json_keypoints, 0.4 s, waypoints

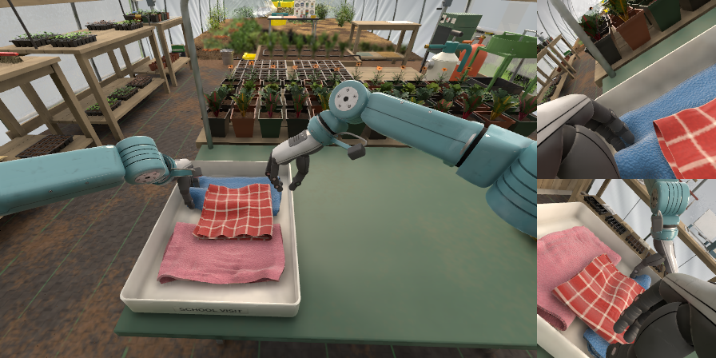R 604 -41 97, 0 4 -100, 4 100 4, 13, tips 15 33 124, 21 61 126, 4 61 125. L 654 203 27, 5 -14 -99, -99 -16 -3, 59, tips 13 -3 124, 21 -77 125, 4 -78 126. Base. Head 0 40. Camera 205 0 451, 77 0 -64, 0 -100 0
{"right": {"points": [603.8, -46.2, 217.3, 603.0, -57.7, 96.7, 604.1, -24.8, 98.0], "thumb": [15.4, 32.8, 124.3], "index": [21.2, 60.6, 125.7], "middle": [4.0, 60.8, 125.1]}, "left": {"points": [647.8, 219.1, 145.4, 615.1, 196.3, 25.5, 693.1, 208.8, 27.9], "thumb": [12.9, -3.3, 124.0], "index": [21.5, -77.1, 125.4], "middle": [4.2, -77.5, 125.5]}, "base": [0.0, 0.0, 0.000], "head": [0.000, 0.699]}

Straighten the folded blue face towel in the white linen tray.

{"right": {"points": [604.1, -46.2, 217.1, 603.2, -57.7, 96.5, 604.4, -24.7, 97.8], "thumb": [15.3, 33.3, 124.2], "index": [20.7, 60.3, 125.3], "middle": [4.1, 60.6, 125.2]}, "left": {"points": [648.3, 219.3, 144.3, 609.9, 195.6, 24.3, 698.7, 209.9, 26.9], "thumb": [12.6, -3.7, 124.8], "index": [21.5, -88.1, 125.4], "middle": [4.2, -88.5, 125.5]}, "base": [0.0, -0.1, 0.000]}
